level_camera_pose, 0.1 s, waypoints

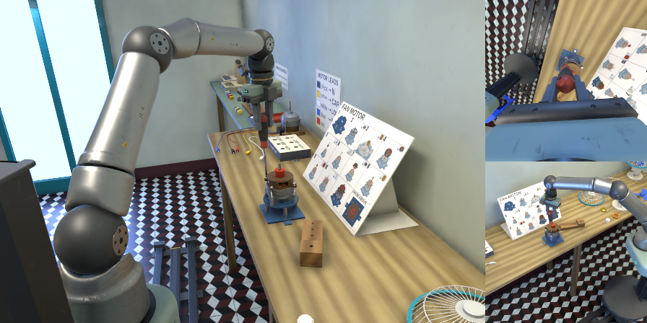R 39 334 1096, 0 100 0, 79 0 61, 31. Base. Camera 610, -2 38 93, 100 7 0
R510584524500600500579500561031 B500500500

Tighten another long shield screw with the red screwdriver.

R510583524500600500594500534021
